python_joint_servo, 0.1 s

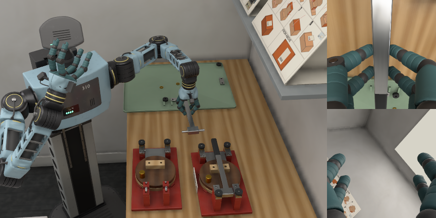R joints 65 27 -25 111 -1 29 120, 350 -66 680, -25 61 75, 29 -70 66, 99, tips 19 -58 131, 19 58 131, -19 58 131, -19 -58 131. L joints 100 119 -92 132 91 -99 77, 264 452 154, -1 1 -100, -44 -90 0, 15, tips 18 15 130, 19 -16 131, -19 -16 130, -19 15 130. Torso joints 730. Base. Camera 1368 -416 1282, -65 43 -63, 56 83 0
right.servo_j([1.132, 0.479, -0.442, 1.942, -0.018, 0.504, 2.093])
right.gripper.move(0.099)
right.move_thumb(0.019, -0.058, 0.131)
right.move_index(0.019, 0.058, 0.131)
right.move_middle(-0.019, 0.058, 0.131)
right.move_ring(-0.019, -0.058, 0.131)
left.servo_j([1.746, 2.070, -1.597, 2.305, 1.584, -1.734, 1.346])
left.gripper.move(0.015)
left.move_thumb(0.018, 0.015, 0.130)
left.move_index(0.019, -0.016, 0.131)
left.move_middle(-0.019, -0.016, 0.130)
left.move_ring(-0.019, 0.015, 0.130)
torso.move(0.730)
base.move(0.000, 0.000, 0.000)

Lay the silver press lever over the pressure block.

right.servo_j([1.131, 0.481, -0.440, 1.945, -0.017, 0.505, 2.094])
right.gripper.move(0.100)
right.move_middle(-0.019, 0.057, 0.131)
left.servo_j([1.752, 1.843, -1.620, 2.364, 1.623, -1.691, 1.608])
left.gripper.move(0.001)
left.move_thumb(0.018, -0.007, 0.120)
left.move_index(0.019, 0.017, 0.111)
left.move_middle(-0.019, 0.015, 0.112)
left.move_ring(-0.019, -0.015, 0.112)
